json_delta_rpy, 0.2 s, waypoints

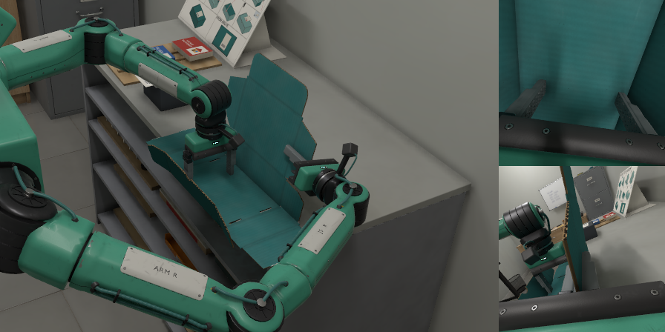R 701 -104 919, -2 100 3, 97 3 -24, 2. L 581 47 795, 0 0 -100, -100 -2 0, 100. Base. Camera -73 -1155 1777, 44 69 -57, 86 -51 5

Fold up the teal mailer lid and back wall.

{"right": {"position": {"x": -19.8, "y": 1.8, "z": 5.1}, "rotation": {"roll": 0.0, "pitch": -5.0, "yaw": 0.5}, "grip": 0.00}, "left": {"position": {"x": 1.1, "y": -1.1, "z": -9.5}, "rotation": {"roll": -0.4, "pitch": 0.1, "yaw": 0.5}, "grip": 0.91}, "base": {"forward": -0.3, "left": -0.2, "turn_left": 0.0}}
